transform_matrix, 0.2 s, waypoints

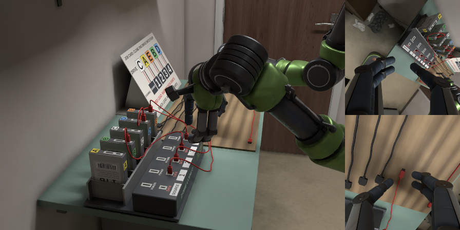R 527 -389 75, -2 -6 -100, -87 -49 5, 38, tips 0 -28 145, 12 27 146, -12 26 146. L 467 223 323, 27 -27 -92, 52 -77 37, 32, tips 0 25 146, 12 -24 146, -12 -24 146. Base. Camera 317 923 690, 24 -87 -43, -96 -26 -2
right matrix: 0.497 -0.868 -0.020 0.527 -0.867 -0.495 -0.061 -0.389 0.043 0.048 -0.998 0.075; gripper: 0.038; thumb: 0.000 -0.028 0.145; index: 0.012 0.027 0.146; middle: -0.012 0.026 0.146
left matrix: 0.808 0.523 0.272 0.467 0.585 -0.766 -0.267 0.223 0.069 0.375 -0.925 0.323; gripper: 0.032; thumb: 0.000 0.025 0.146; index: 0.012 -0.024 0.146; middle: -0.012 -0.024 0.146
base: 0.000 0.000 0.000

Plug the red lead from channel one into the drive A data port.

right matrix: 0.498 -0.867 -0.016 0.527 -0.866 -0.497 -0.059 -0.388 0.043 0.043 -0.998 0.075; gripper: 0.033; thumb: 0.000 -0.023 0.144; index: 0.012 0.024 0.146; middle: -0.012 0.023 0.146
left matrix: 0.807 0.524 0.272 0.467 0.586 -0.765 -0.267 0.223 0.068 0.375 -0.924 0.323
